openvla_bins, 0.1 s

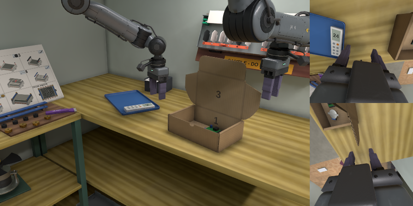R 388 -30 980, -5 93 35, 72 -21 66, 45. L 12 -39 1257, 1 94 35, 49 31 -82, 65. Base. Camera 512, 0 -94 -35

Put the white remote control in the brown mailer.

128 128 128 128 128 128 123 115 128 140 128 132 129 176 128 128 128
